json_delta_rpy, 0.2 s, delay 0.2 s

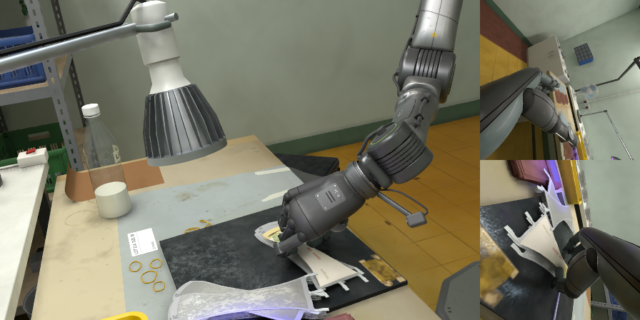R 637 -455 795, -26 -51 -82, 84 -53 6, 9, tips 21 37 127, 21 75 128, 8 52 81, -11 48 73, -25 48 65. L 673 371 972, 47 -86 17, -87 -43 23, 114, tips 18 13 147, 25 -124 148, 5 -124 149, -15 -125 145, -33 -123 122. Camera 1281 -156 1276, -78 -48 -39, -48 87 -12

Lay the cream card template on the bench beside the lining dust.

{"right": {"position": {"x": -8.4, "y": -11.7, "z": 9.7}, "grip": 0.06, "thumb": {"thumb_x": -0.1, "thumb_y": -1.0, "thumb_z": 0.5}, "index": {"index_x": -0.5, "index_y": 1.0, "index_z": 0.9}, "middle": {"middle_x": 0.0, "middle_y": 1.0, "middle_z": -0.6}, "ring": {"ring_x": -0.9, "ring_y": 0.4, "ring_z": -1.3}, "little": {"little_x": -0.1, "little_y": 1.1, "little_z": -0.5}}}
